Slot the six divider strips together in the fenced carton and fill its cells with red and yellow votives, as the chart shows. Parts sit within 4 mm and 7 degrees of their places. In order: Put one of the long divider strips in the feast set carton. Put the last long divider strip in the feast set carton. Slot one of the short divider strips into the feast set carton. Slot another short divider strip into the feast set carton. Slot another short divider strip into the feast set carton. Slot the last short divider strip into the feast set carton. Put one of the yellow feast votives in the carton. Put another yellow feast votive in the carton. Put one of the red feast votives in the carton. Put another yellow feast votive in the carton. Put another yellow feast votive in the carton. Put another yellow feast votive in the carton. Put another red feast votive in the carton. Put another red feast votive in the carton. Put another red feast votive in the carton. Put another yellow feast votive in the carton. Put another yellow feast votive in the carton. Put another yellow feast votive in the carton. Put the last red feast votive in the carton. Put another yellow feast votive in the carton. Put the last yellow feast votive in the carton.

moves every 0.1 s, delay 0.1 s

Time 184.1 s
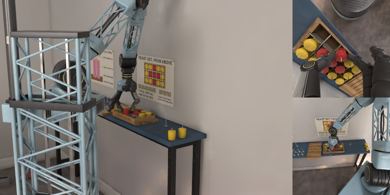C513 R472643789497600500402497519034t500470676i530594677m500527678r470595676e489484717

hold
R500500500t500499500
Rt500499500m500501500
Rt500498500
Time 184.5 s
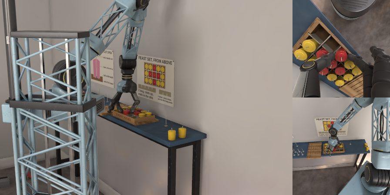C513 R472643789497600500402497519037t500469676i530594677m500529678r470595676e489484718

Rt500498500m500501500
hold
hold
hold
R502492497
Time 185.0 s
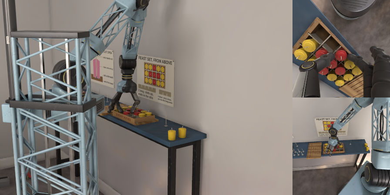C513 R472643789497600500402497519040t500467676i530594677m500530678r470595676e489484718

R506484493t500499500m500501500e499491482
R517481481t500497500i500513493m500504500r500512494e501488471
R527484470500500500500i500517491r500517491e503488463
R534490464i500521487r500520488e504491460
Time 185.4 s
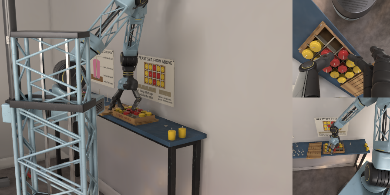C513 R475638785497600500402497519042t500466676i530597676m500531678r470597675e488480710

R535495462i500516489r500516489e506495462
R536499461i500513490r500513490e506497464
R537499461i500508493e505497465
R536500461i500505496r500505496e505499466
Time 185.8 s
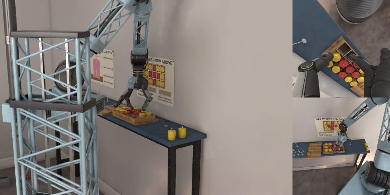C513 R492635767497600501402497518047t500464676i530621660m500534678r470621660e491477689

R536500461e504500466
R536501460r500501499e504501467
R537500460e503501467
R536500461r500501499e503502468
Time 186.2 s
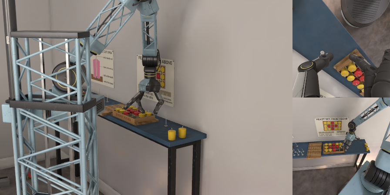C513 R506635751497600501402497518047t500464676i530625657m500534678r470624658e493477678

R536500461r500502498
R536500461
R537500461
R536500461500499500500r500503497
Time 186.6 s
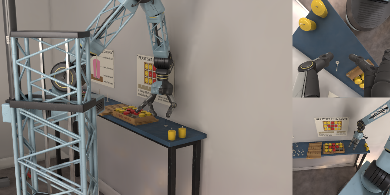C513 R522635734497600501402497518047t500464676i530624657m500534678r470623659e494479663

R536500462
R535500462e502509472
R533500466e502509475
R525500473
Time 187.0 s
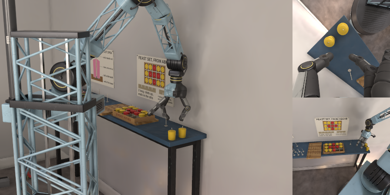C513 R538635717497600501402497517047t500464676i530624657m500534678r470622659e495482650

R516500483e499500496
R507500492499500499500
hold
hold
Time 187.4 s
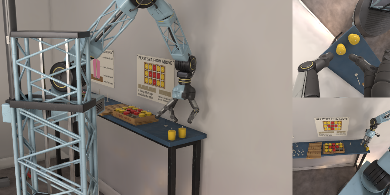C513 R546635709497600501402497517047t500464676i530624657m500534678r470622659e495484646

hold
hold
R500508501
R500517500
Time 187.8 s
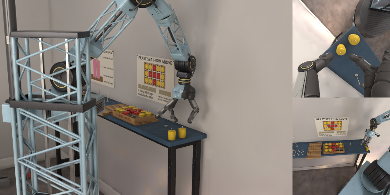C513 R546635709498600501402498518047t500464676i530624657m500534678r470622659e495484646

R500522500
R499520500t500502500m500498500r500502498
R499515500t500505500m500495500
R499510500m500495500
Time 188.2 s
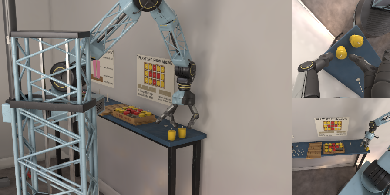C513 R546643709497600501402497518046t500464676i530624657m500533678r470622659e500488648

Rt500505500m500495500r500503497
Rt500505500m500496500
Rt500502500m500496499
Rt500504499i500497502m500492498r500501499
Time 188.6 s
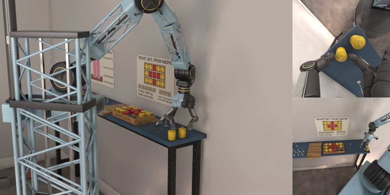C513 R545646709498600501402498518036t500469676i530624657m500529678r470621661e501489649

Rt500506498i500493506m500488496r500497503
R500500500i500493506r500493505
R500498500t500508498i500492506m500488497r500492506
R499490501i500492506r500492506
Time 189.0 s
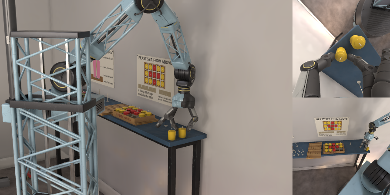C513 R545646709498600501402498518034t500470676i530619662m500527678r470617664e501489649

R496480504i500492506r500492505
R488471513i500492505
R478468524500501500500i500492505r500497502
R469476533r500495503e483482517
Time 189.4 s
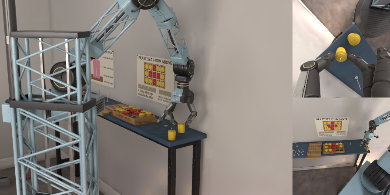C513 R543638711498600501402498518034t500470676i530610669m500527678r470606671e496484649

R463487538i500494503r500494503e490487521
R462495540i500495503r500497502
R462498541i500495503r500498501
R461500541i500496502r500497501
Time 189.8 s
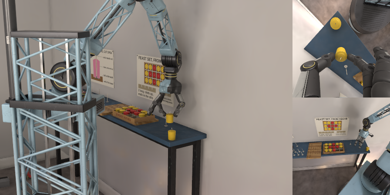C513 R529631727498600500402498518034t500470676i530602673m500527678r470602674e490477659

R462500540i500498501r500499500
R461500540i500499500r500498501
R461500541i500499500r500497501
R461500541e498500531
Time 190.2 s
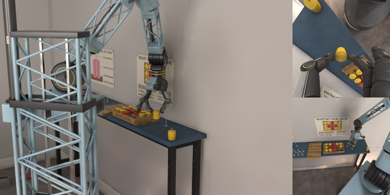C513 R512631745498600500402498518034t500470676i530598675m500527678r470600674e488474674

R462500541i500497501e498501530
R462499540r500498501e497501532
R462500540e496501533
R462501540e496503534
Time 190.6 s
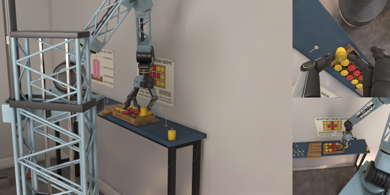C513 R493631765498600500402498518034t500470676i530595676m500527678r470596676e486474692

R465502537e497505532
R474504527e498505525
R484505517e500505517
R493503508e501503508
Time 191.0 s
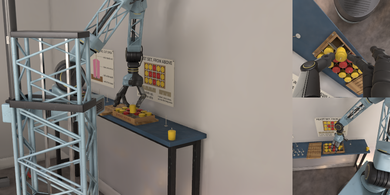C513 R480632778498600500402498518034t500470676i530595676m500527678r470595676e485475702

Re501500502
hold
hold
hold
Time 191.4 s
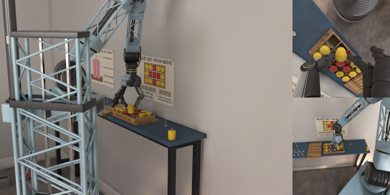C513 R478633780497600500402497518034t500470676i530595676m500527678r470595676e485476705

R499505499
R498511498
R499516499
R500518499
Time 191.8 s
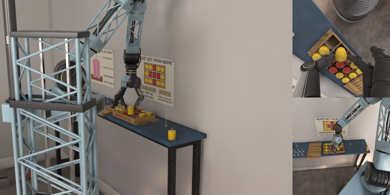C513 R478635780497600500402497518034t500470676i530595676m500527678r470595676e486477706

R500516500
R500512500t500506498m500491497
R500507500t500502499m500497499
R500503500t500499500m500501500
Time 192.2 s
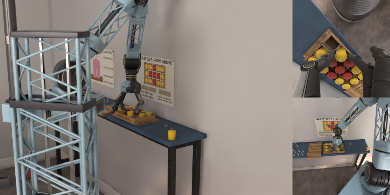C513 R478642779497600500402497518034t500470676i530595676m500527678r470595676e488480711

hold
Rt500499500
Rt500499500m500501500
Rt500498500m500502500
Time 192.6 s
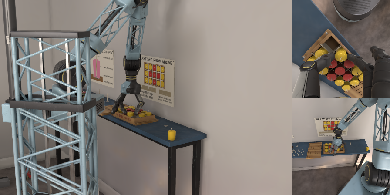C513 R478643779497600500402497518038t500468676i530595676m500529678r470595676e488481711

Rt500498500
Rt500499500i500511494m500502500r500511494
R501499499i500519489m500501500r500517491
R502492497i500520488r500520488
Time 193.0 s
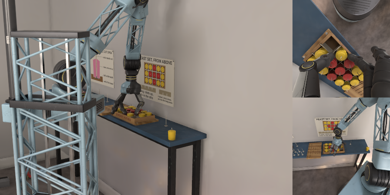C513 R478643779497600500402497518041t500467676i530600673m500531678r470600674e488481711

R505484492t500498500i500518488m500501500r500516489e496492482
R513482480t500497500i500511492m500503500r500513490e497488470
R522484467i500507494r500509493e498488462
R527490459500500500500i500504497r500505495e499489460
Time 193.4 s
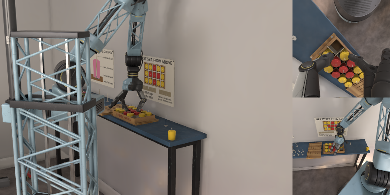C513 R482637773498600501402498518045t500465676i530621660m500533678r470621660e487477704

R529495456r500502498e500493461
R530499456r500501499
R530500456
R529500456r500505496
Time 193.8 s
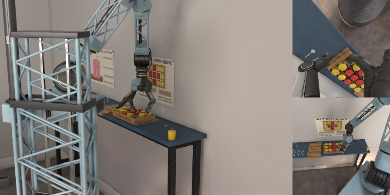C513 R495635755498600501402497518047t500464676i530624657m500534678r470621660e487473687

R530500456
R530500456r500502498
R530500456
R529500456e500502465
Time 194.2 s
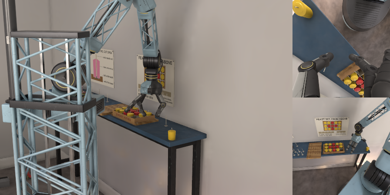C513 R508635735497600501402497518047t500464676i530624657m500534678r470625657e486473671

R529500456
R530500456
R530500457
R528500458e494499484
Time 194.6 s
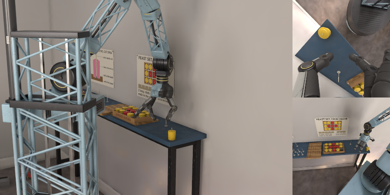C513 R523635714498600501402498518047t500464676i530624657m500534678r470625657e486474653

R527500461e491494498
R520499471e492494505
R513499481e494495507
R507499491e497497506
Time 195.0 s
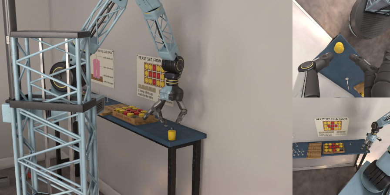C513 R531635701498600501402497518047t500464676i530624657m500534678r470625657e483473651

Re499498504
hold
hold
hold
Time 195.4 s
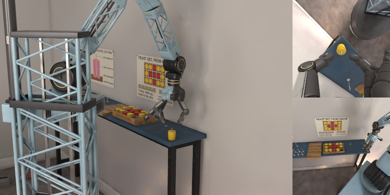C513 R532635700498600501402498518047t500464676i530624657m500534678r470625657e483472653

R499509500
R499518500
R499522500
R500520500t500502500m500498500
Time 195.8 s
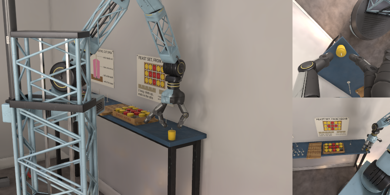C513 R532640700498600501402498518047t500464676i530624657m500534678r470625657e486474654

R499515500t500505500m500494500
R500509500
R500504500t500505500m500494500
Rt500505500m500496500
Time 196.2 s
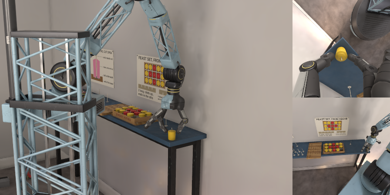C513 R532646700498600501402498518038t500468676i530624657m500529678r470625657e491478656

R500500500t500503499i500499501m500495498r500498501
Rt500505499i500495505m500491497r500494505
Rt500506498i500493506m500487496r500493506
Rt500507498i500492506r500492506
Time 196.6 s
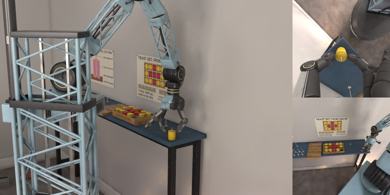C513 R532646700498600501402498518035t500469676i530622659m500527678r470621659e491478656

R500498500t500508498i500491507r500492506
R499490501i500494504r500492506
R496481505i500497502r500492505
R488475516r500492505
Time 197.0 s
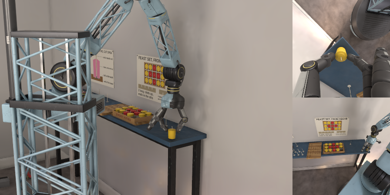C513 R531643700498600501402498518034t500470676i530608670m500527678r470612667e490477655

R481473529i500502499r500492505
R475480539r500492505
R471489543r500492504
R470496545r500493504
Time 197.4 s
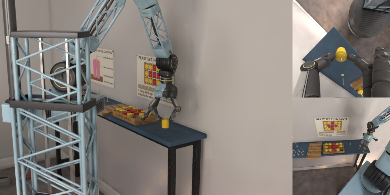C513 R522634713498600500402498518034t500470676i530608671m500527678r470602673e481470661

R470499546
R469500546r500496502
R470500546
R470500545
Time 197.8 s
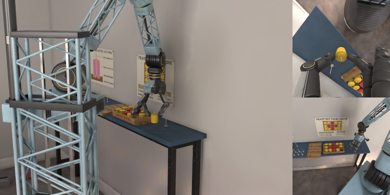C513 R509633733498600500402498518034t500470676i530608670m500527678r470596676e479468675

R470500545
R470500546
R469500546
R470500544
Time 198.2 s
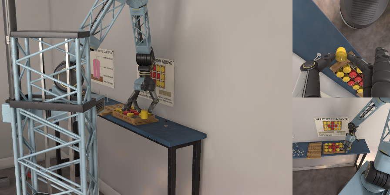C513 R494633756498600500402498518034t500470676i530608670m500527678r470595677e478468693

R472499541
R479499532
R486500520
R494500509
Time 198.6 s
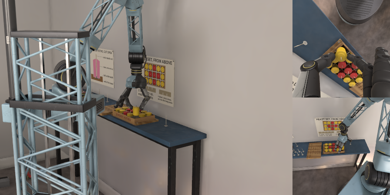C513 R485633769498600500402498518034t500470676i530608670m500527678r470595677e476470701

hold
hold
hold
hold
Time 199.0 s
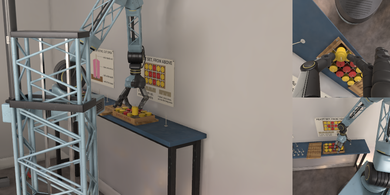C513 R485633770498600500402498518034t500470676i530608670m500527678r470595677e476470703

R499505500e506504500
R499511499e508507504
R500516499e508508509
R500518500e508508512
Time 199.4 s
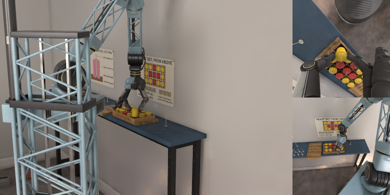C513 R484636770497600500402497518034t500470676i530608670m500527678r470595677e478472703

R500516500e507508512
R500512500t500506498m500492498
R500507500t500502499m500497499
R500504499t500499500m500501500
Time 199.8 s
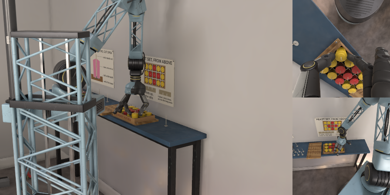C513 R484643770497600500402497518034t500470676i530608670m500527678r470595677e482475708

hold
Rt500499500
Rt500499500m500501500
Rt500498500
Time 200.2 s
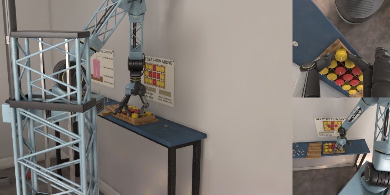C513 R484643770498600500402498518038t500468676i530608670m500529678r470595677e482475709

Ri500502499m500502500r500504498
Rt500499500
R500499500i500508494r500515492
R500492500i500506495r500519489
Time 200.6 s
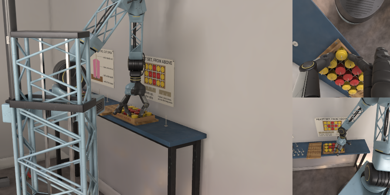C513 R484643770498600500402498518041t500467676i530609670m500530678r470598675e482475709

R499483502i500513490r500518488
R499472507i500511491r500514490
R499465514t500498500m500502500r500510492
R498466525t500495500i500507493m500505500
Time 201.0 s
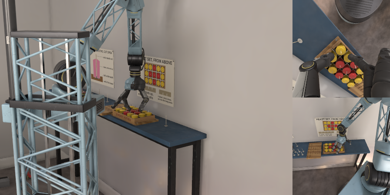C513 R484634772498600500402498518041t500467676i530619662m500531678r470620661e479472705

R496471535500500500500t500492500i500505496m500509500r500503497
R496477543500499499500t500490500i500505496m500511500r500503497
R496480545t500489500i500505496m500510500
R496482543500500499500t500492500m500507500r500504496
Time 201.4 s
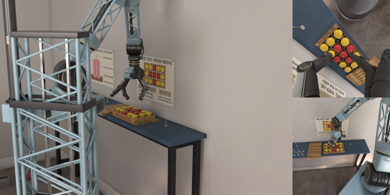C513 R483622788499600501402499517059t500459676i530623659m500540678r470622660e475470706

R497484539
R497488530
R499492519
R500496508
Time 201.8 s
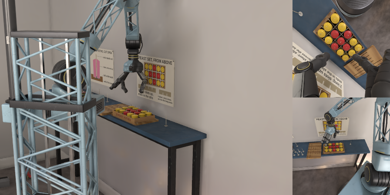C513 R482616802499600500402499518069t500453676i530625657m500545678r470622660e475472713

R500499502
hold
hold
R500500500
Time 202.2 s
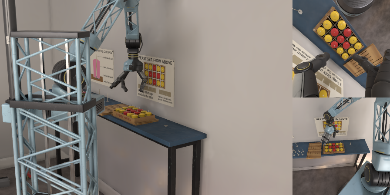C513 R482615804499600500402499518069t500453676i530625657m500545678r470622660e475473714

hold
hold
hold
hold
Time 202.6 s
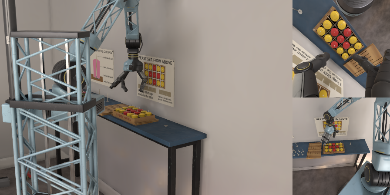C513 R482615804499600500402499518069t500453676i530625657m500545678r470622660e475473714

done
